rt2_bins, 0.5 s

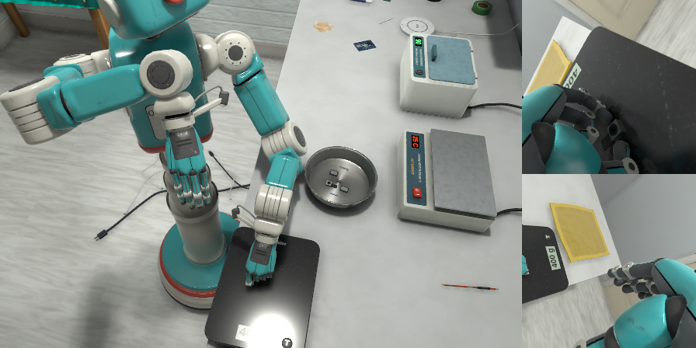R 366 27 1103, 0 0 -100, 100 0 0, 63, tips 10 -8 81, 14 69 82, 3 70 83, -8 70 80, -19 69 68. L 424 94 841, 0 0 -100, -84 55 0, 10, tips 11 -17 72, 12 -45 72, 4 -29 44, -7 -27 39, -14 -26 36. Camera 726 22 1595, -57 16 -81, 27 96 0

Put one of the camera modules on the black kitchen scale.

0 128 128 128 128 128 128 0 128 128 128 128 128 128 128 128 128 128 128 128 128 128 128 127 130 146 128 128 128 184 128 127 128 128 127 128 128 128 130 128 128 130 128 128 129
